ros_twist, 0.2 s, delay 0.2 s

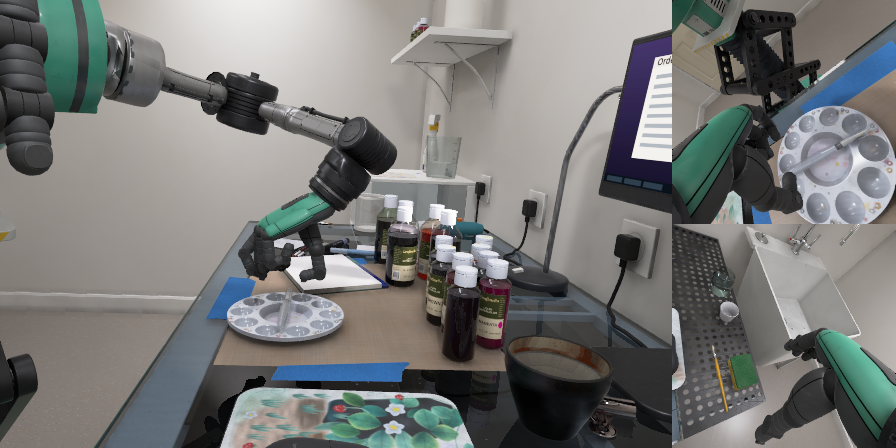R 542 16 1041, 0 0 -100, 100 0 0, 96, tips 15 -12 123, 21 106 124, 4 106 125, -13 107 122, -28 104 102. L 315 394 830, 0 -1 -100, 71 70 -1, 27, tips 16 -18 107, 16 -77 108, 6 -43 73, -10 -41 64, -22 -40 57. Camera 792 -30 1051, -66 73 -21, 73 68 5

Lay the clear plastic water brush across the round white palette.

right_twist: {linear: {x: 0.000, y: 0.000, z: 0.000}, angular: {x: 0.00, y: 0.00, z: 0.00}}
right_gripper: {position: 0.096}
right_thumb: {thumb_x: 0.000, thumb_y: 0.000, thumb_z: 0.000}
right_index: {index_x: 0.000, index_y: 0.000, index_z: 0.000}
right_middle: {middle_x: 0.000, middle_y: 0.000, middle_z: 0.000}
right_ring: {ring_x: 0.000, ring_y: 0.000, ring_z: 0.000}
right_little: {little_x: 0.000, little_y: 0.000, little_z: 0.000}
left_twist: {linear: {x: 0.003, y: 0.001, z: 0.011}, angular: {x: 0.00, y: 0.00, z: 0.00}}
left_gripper: {position: 0.028}
left_thumb: {thumb_x: 0.000, thumb_y: 0.000, thumb_z: 0.000}
left_index: {index_x: 0.000, index_y: 0.000, index_z: 0.000}
left_middle: {middle_x: 0.000, middle_y: 0.000, middle_z: 0.000}
left_ring: {ring_x: 0.000, ring_y: 0.005, ring_z: 0.002}
left_little: {little_x: 0.000, little_y: 0.000, little_z: 0.000}
